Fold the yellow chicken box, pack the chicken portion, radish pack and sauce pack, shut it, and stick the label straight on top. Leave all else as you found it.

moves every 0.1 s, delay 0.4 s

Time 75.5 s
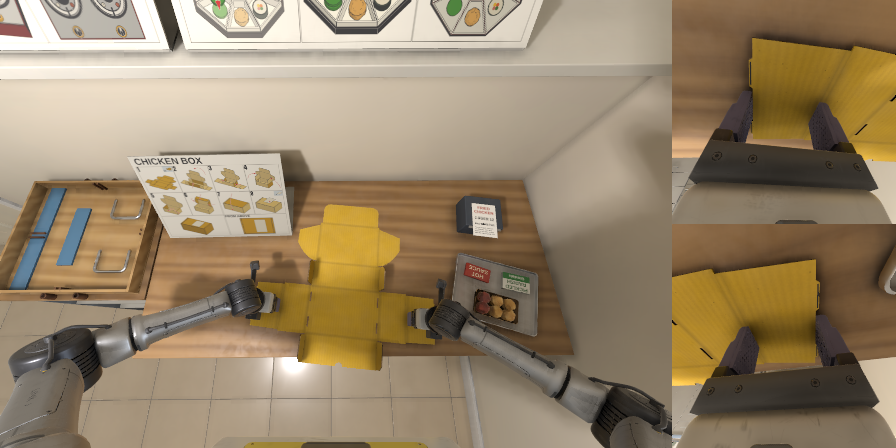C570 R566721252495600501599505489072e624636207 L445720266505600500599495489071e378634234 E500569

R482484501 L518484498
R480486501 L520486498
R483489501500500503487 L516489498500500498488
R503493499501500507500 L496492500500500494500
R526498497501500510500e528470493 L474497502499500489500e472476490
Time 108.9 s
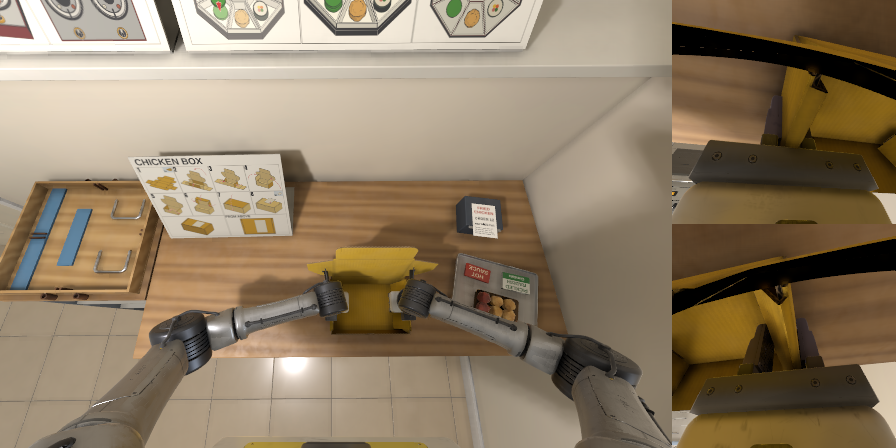C570 R549718264500600500600500499029e615641227 L496720265500600500600500499009e421654241 E500569

R504501499500500499494
hold
R502500499500500500494
hold
R501500499499500500495
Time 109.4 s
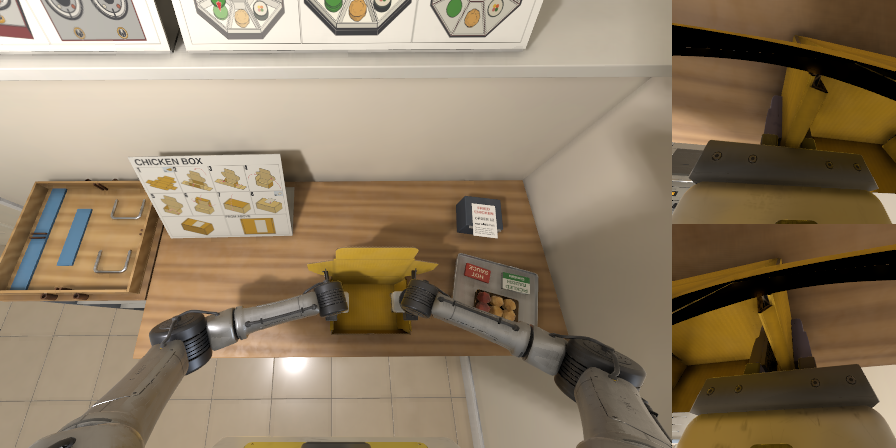C570 R550719264499600500600501499017e616640226 L496720265500600500600500499009e421654242 E500569

hold
R500500499500500500496
hold
hold
hold
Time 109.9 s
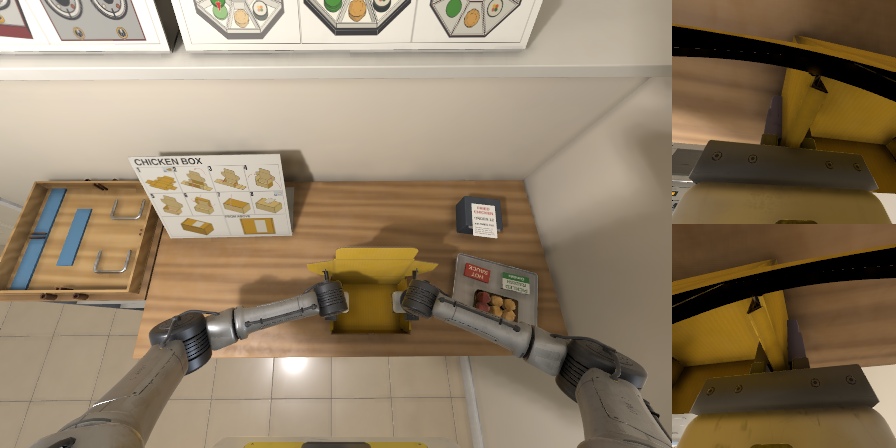C570 R551719264499600500600501499011e616640226 L496720265500600500600500499009e420654242 E500569

R498500500500500500497
hold
hold
hold
hold
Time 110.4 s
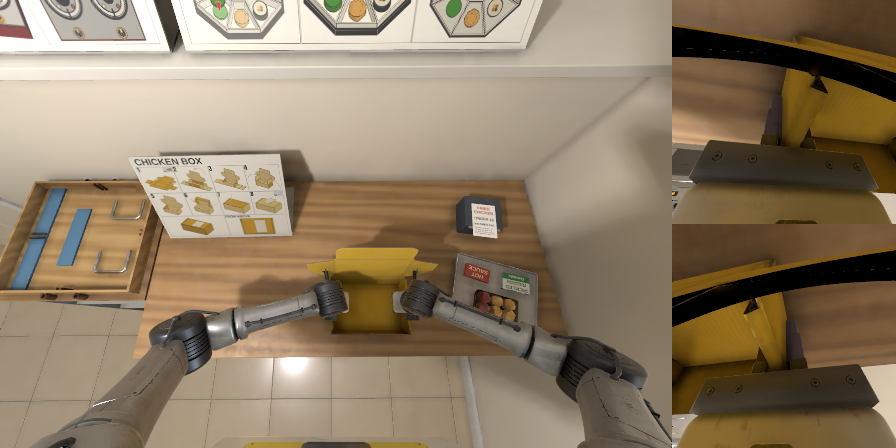C570 R551719264500600500600500499009e616640226 L496720265500600500600500499009e420654242 E500569

R499502500 L499504500501499500508
R499504500
R499507500
R500509500
R500511500
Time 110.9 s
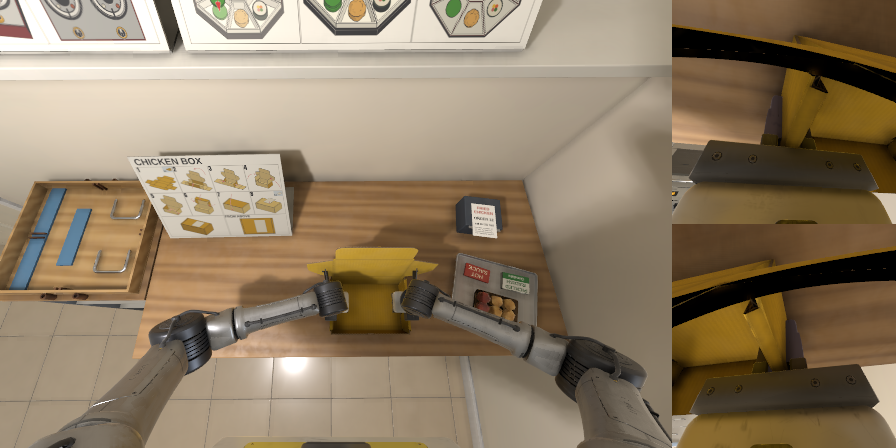C570 R551719264500600500600500499009e616640226 L496720265500600500600500499009e420654242 E500569

R500513500
R500515499
R500516499500500500531
R500516499
R500516499
